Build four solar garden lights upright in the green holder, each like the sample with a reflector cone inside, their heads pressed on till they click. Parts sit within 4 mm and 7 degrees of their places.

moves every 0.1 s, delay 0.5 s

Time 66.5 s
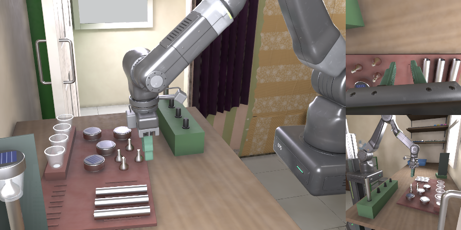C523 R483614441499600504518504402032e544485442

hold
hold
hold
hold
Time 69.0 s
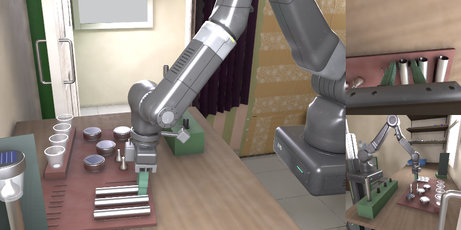C523 R480627429492600499514500401019e538493436

R501493501
R501485502
R501477505501500500500
R504472517503498497500
R506472529505496493500
R507475534507494490500
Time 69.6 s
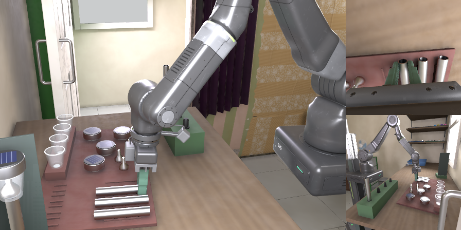C523 R480626429492600499514500401019e538492436

R508479535509492488500
R508482534511492487500
R508484533511492486500
R508485533511492486500
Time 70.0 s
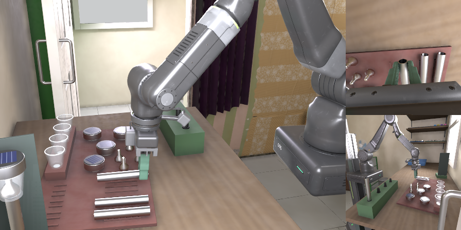C523 R482616436496600502517503402019e543486441

R508485533511492487500
R508484533511492487500
R508484534511492486500
R507485534511492486500
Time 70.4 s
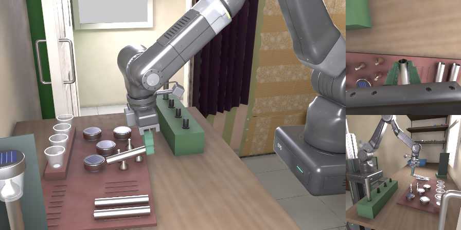C523 R485608450514598517530512405019e542485445

R507485534511492487500
R507485534511492487500
R507485533510491487500
R507485534510492486500
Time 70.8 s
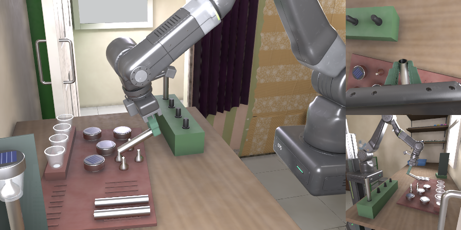C523 R488601465530589534544519412019e539487448

R507485534511492486500
R506486533511492487500
R506486533511491487500
R506485534511491487500
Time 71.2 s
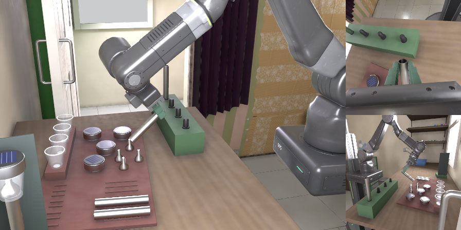C523 R491595479541575551559521422019e536490450

R506485534511492487500
R506486534510492487500
R505486533510492487500
R505486533511492487500
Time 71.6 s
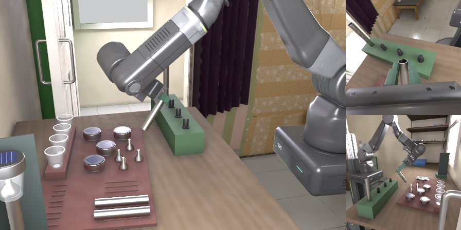C523 R494588494548557567572519433019e532492453

R505486533511492487500
R505487536510492487500
R506487539510492487500
R506490537507494491500
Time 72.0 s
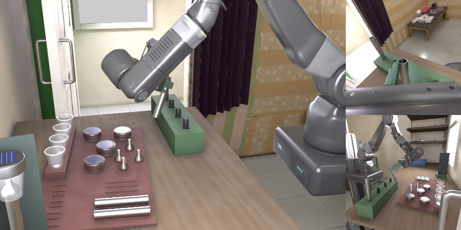C523 R496582508548536580582512445019e530494458

R505494531504496495500
R503498520502498498500
R502501509
hold
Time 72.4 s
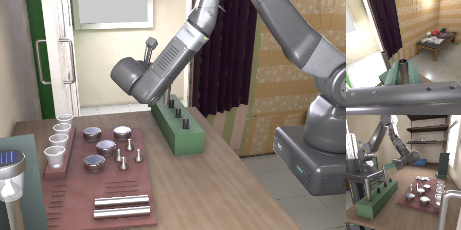C523 R498577524543514589590503456019e527496466

R501499500
hold
hold
hold
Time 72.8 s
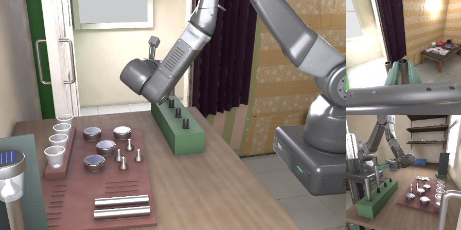C523 R499576534541509591591500459019e527497472

hold
hold
R502500498
hold
R501499499
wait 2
R502504500
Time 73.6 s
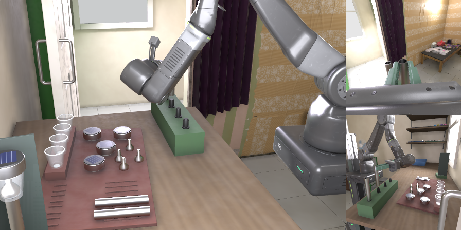C523 R499576533541509591591500459019e527497472

R502509500
R501512500
R501513500
R501512500
R501511500
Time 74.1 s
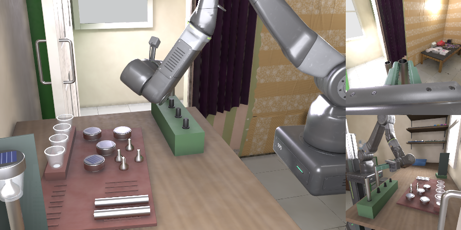C523 R499577533541509591591500459019e527497472

R501510500
R501508499
hold
hold
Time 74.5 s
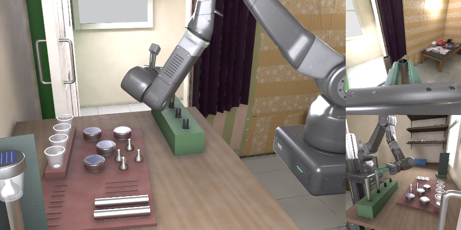C523 R499582533541509591591500459019e524501472

hold
R501499500500500500513
hold
hold
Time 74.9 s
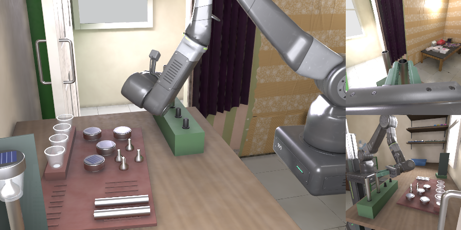C523 R499586533541509591591500459019e522503472

hold
hold
hold
hold
hold
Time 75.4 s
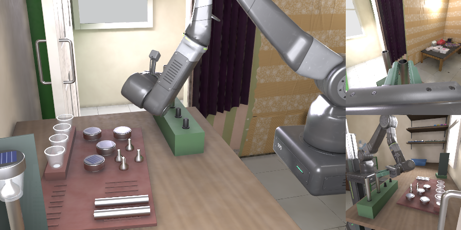C523 R499586533541509591591500459032e522503472

R501497500
R501494500
R502487500
R501481498
R500484491
R499492481499501501500
R498500469497503505500
R498506460494505508500
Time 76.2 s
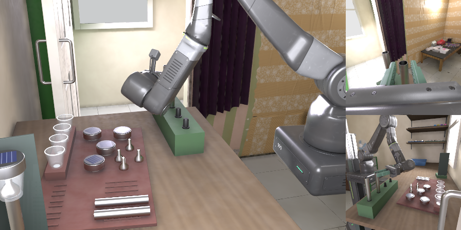C523 R499584533541509591591500459032e523502472

R498510458492507511500
R498512461490508513500
R498512464489508513500
R498512465490508513500
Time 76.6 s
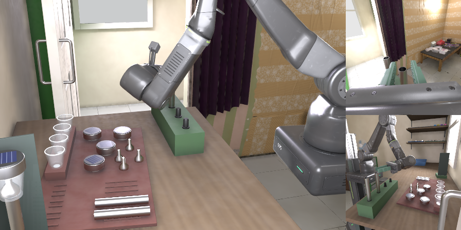C523 R499579528541511590591501458032e526498467

R498512465490509513500
R498512465489509514500
R497513465489508514500
R497512465490508513500
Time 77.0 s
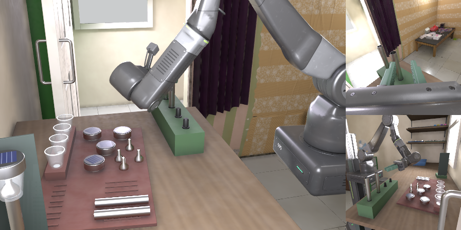C523 R497584511547529583585510449032e528496458

R497513464490508513500
R497513464489508513500
R496512465489508513500
R496512465489508514500
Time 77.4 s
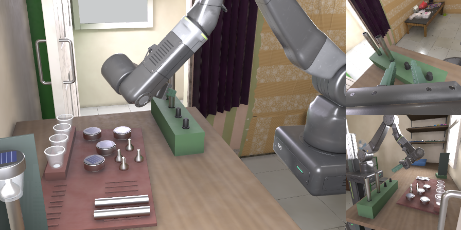C523 R496589495548551571575518437032e532494452

R496513464489508514500
R496512465489508513500
R495512465489508513500
R495512465490508513500
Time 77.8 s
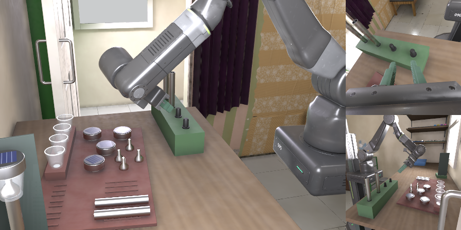C523 R494595480544569557563521426032e535491448

R495513465490508513500
R495513465489508514500
R495512465489508514500
R494511465489508513500
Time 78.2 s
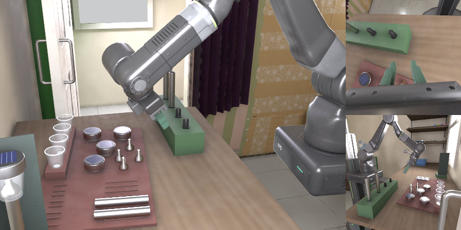C523 R491601464534585540550520416032e539488445

R494512465489508513500
R494513465489508513500
R494514463490508513500
R493515461491507512500
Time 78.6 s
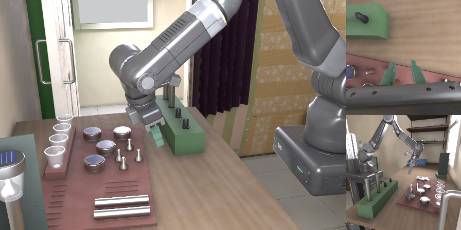C523 R489606449520595524535516408032e543486442

R495515464493505509500
R496515471495503505500
R498511483
R499506494499500501500
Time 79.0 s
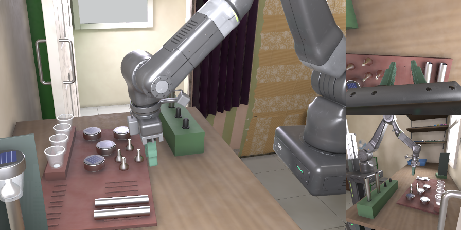C523 R486612433503600507521507403032e545485438

hold
R501500500
R501499500
hold
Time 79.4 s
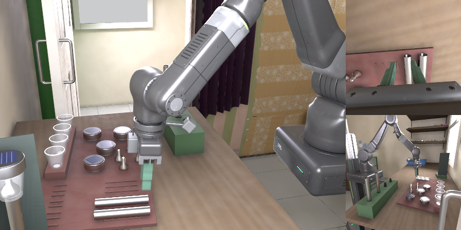C523 R483619419492600499514500401032e544489432

hold
hold
R501499502
R500499502
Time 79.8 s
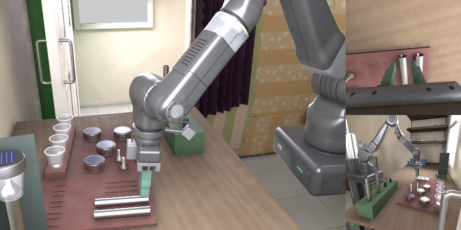C523 R483620418491600499514500401032e544489432

hold
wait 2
R500507501
R500514501
R499517500
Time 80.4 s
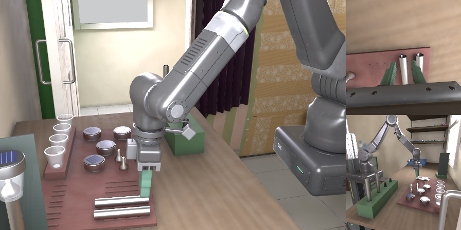C523 R483620418491600499514500401032e544489432

R499515500
R500509501
R501503501
hold
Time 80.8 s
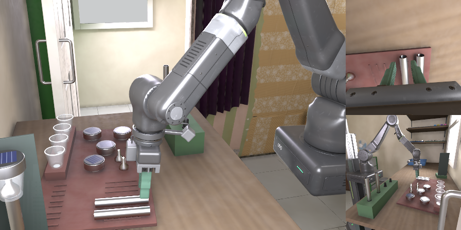C523 R482623419492600499514500401032e542491431

R500499500500500500468
hold
R501499501
hold
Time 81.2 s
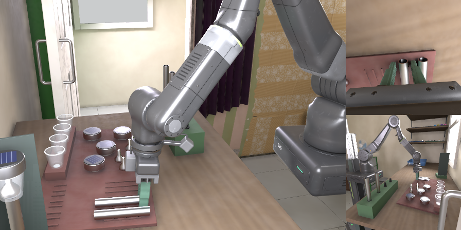C523 R482628418492600499514500401032e540494430

hold
hold
hold
hold
R500496501
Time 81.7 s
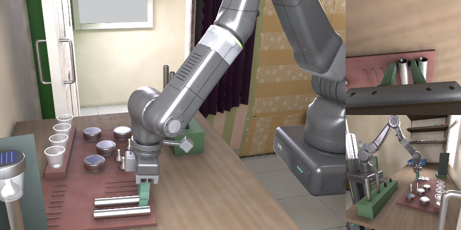C523 R482627418492600499514500401020e540494430

R501492501
R501484502
R502477506501499499500
R505472517504497496500
R508471528506495493500
R509475532509493490500
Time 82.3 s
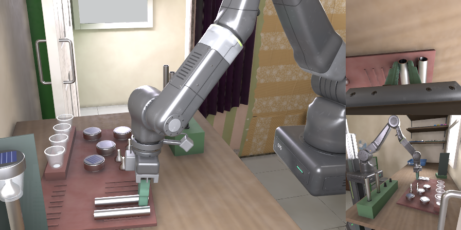C523 R482626419492600499514500401019e540493430

R510480531511492488500
R509483529511491487500
R509484529511491487500
R509485530512491488500
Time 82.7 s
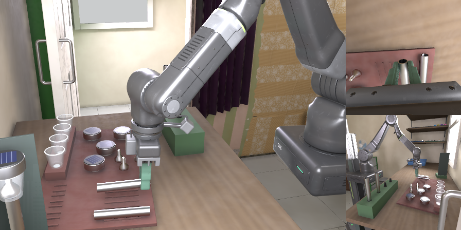C523 R483617423495600502517503402019e544488433

R509485530512491488500
R509485530511491487500
R509485530511491487500
R509485531512491487500
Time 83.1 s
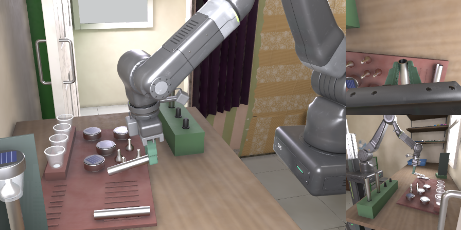C523 R487607438514597519533514407019e545486439

R508485531512491488500
R508485530511491488500
R508485530511491487500
R508485530512491487500
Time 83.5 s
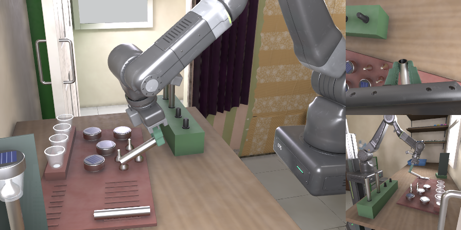C523 R491601451528589537548521415019e542487440

R507486531512491487500
R507486531511491488500
R507485530511491488500
R508485530512491488500
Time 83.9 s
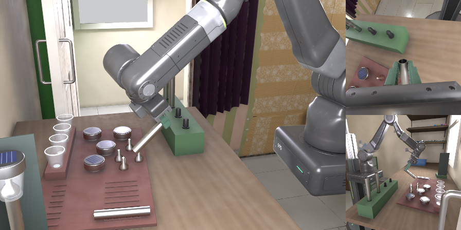C523 R494595462536577553562523425019e541488441

R507486530512491488500
R506486530511491487500
R506486530511491487500
R506486530511491488500
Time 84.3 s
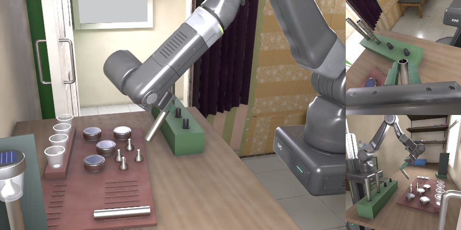C523 R497588477541557572577521440019e538490443

R506486530512491488500
R506487532511491488500
R506488534510492488500
R507489534508494491500
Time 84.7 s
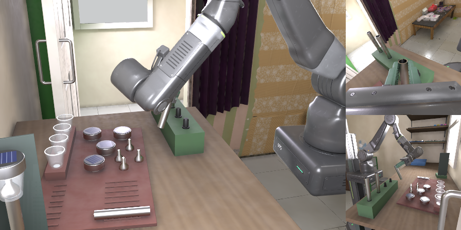C523 R500583490539536585587514454019e535491446

R507493531506495494500
R505497521
R503501510
hold
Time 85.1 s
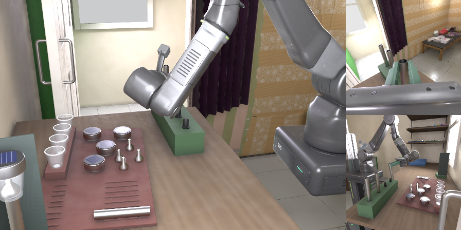C523 R502577504532515593594504467019e533492451

hold
hold
hold
hold
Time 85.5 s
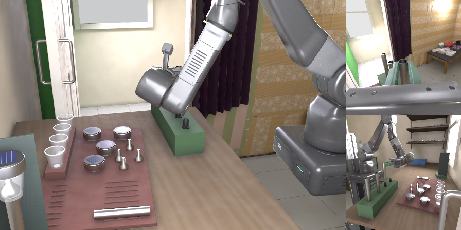C523 R504576513529509595596500471019e532492457

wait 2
R502505499
R502510499
R501513500
R501513501
R501512500
R501512500
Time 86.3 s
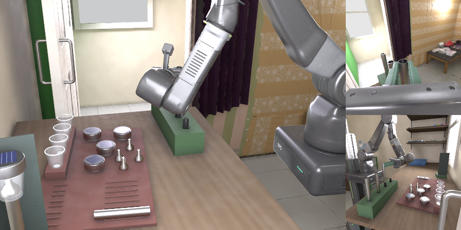C523 R504576513529509595596500471019e532493457

R501510500
R501507500
R501504500
hold
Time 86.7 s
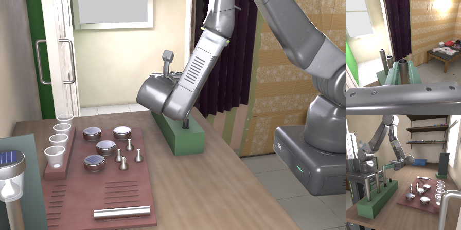C523 R504582513529508595596500471019e528496456

hold
R501499500500500500513
hold
hold
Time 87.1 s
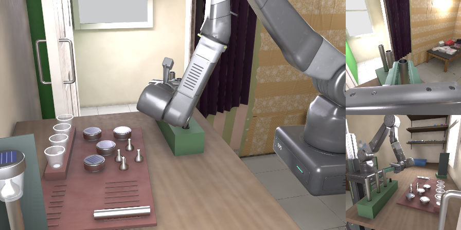C523 R504586513529509595596500471019e526499456

hold
hold
hold
R501497500
R501493500
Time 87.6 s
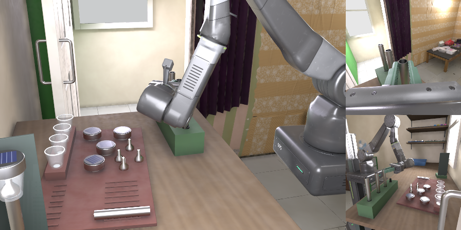C523 R504586513529508595596500471032e526499456

R501486500
R501480499
R500480490499501501500
R498486478498502503500
R496495467495504506500
R496503462492506509500
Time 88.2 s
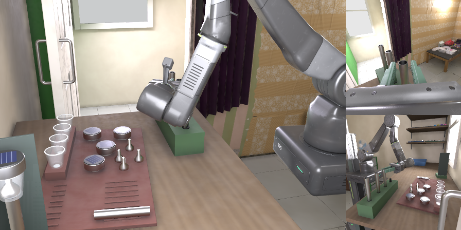C523 R504584513529508595596500471032e528497456

R497507463490508511500
R497509466489509512500
R497510467489509513500
R497510468489509513500
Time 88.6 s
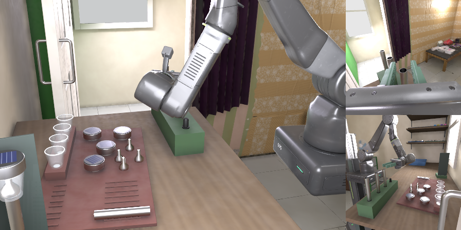C523 R504577507531512594595502469032e533492451

R496511468489509512500
R496512468489509512500
R496512468489509512500
R496512468489509513500
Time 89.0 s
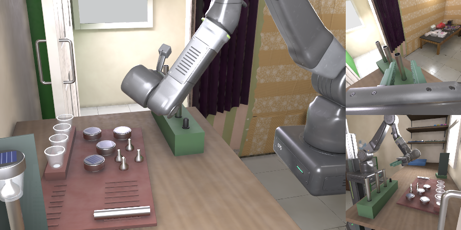C523 R501580491538531587589512457032e536491445

R496512468489509513500
R496512468488509512500
R495512468488509512500
R495513468489509513500
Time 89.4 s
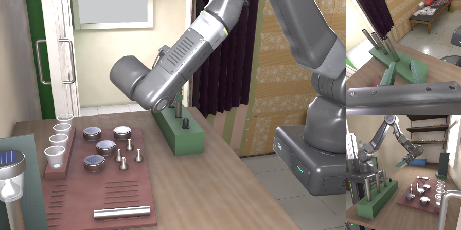C523 R499586477541551576580520443032e539490441

R495513468489509513500
R494513468489509512500
R494512468489509512500
R494513468489508513500
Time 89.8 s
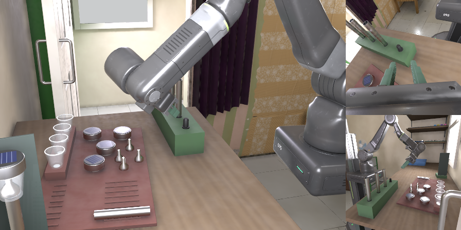C523 R497591462539570560567523430032e542488439

R494513468488508513500
R494513468488509512500
R494513469489509512500
R494514469489509513500
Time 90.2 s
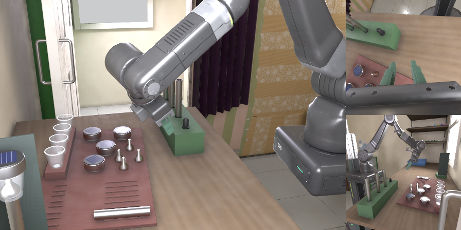C523 R494597448531585543552523418032e544487437

R493514470489508513500
R493514470488508512500
R493517468489508512500
R492519466490508512500
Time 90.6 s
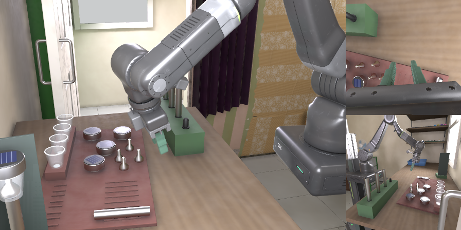C523 R491603434519595526537517409032e547485435

R493521470492506509500
R495520477495504505500
R497514487
R499508495499500501500
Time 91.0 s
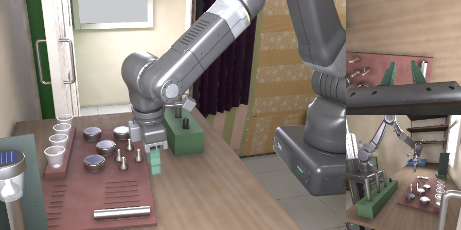C523 R488610421503600508523508403032e548485432

R500503500
hold
hold
hold
